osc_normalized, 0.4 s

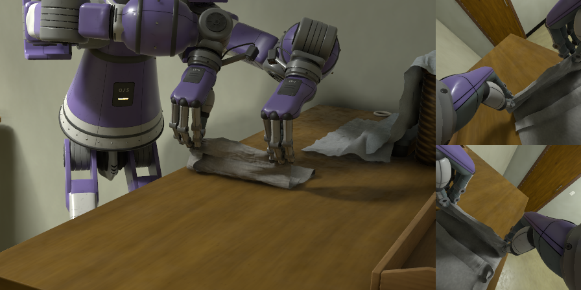R 568 41 989, 0 0 -100, 76 -65 0, 0, tips 16 39 125, 22 52 126, 4 49 126, -13 47 122. L 688 156 989, 2 2 -100, -66 75 1, 0, tips 15 -38 126, 21 -51 126, 4 -48 126, -12 -47 122. Camera 1827 -322 1327, -92 30 -25, 30 95 4

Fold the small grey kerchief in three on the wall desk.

[-0.200, 0.224, -0.110, 0.000, 0.000, 0.000, 1.00, 0.000, 0.000, 0.000, 0.000, 0.000, 0.000, 0.000, 0.000, 0.000, 0.000, 0.000, 0.000, -0.190, 0.252, -0.106, -0.019, 0.011, 0.000, 1.00, 0.000, 0.000, 0.000, 0.000, 0.000, 0.000, 0.000, 0.000, 0.000, 0.000, 0.000, 0.000]
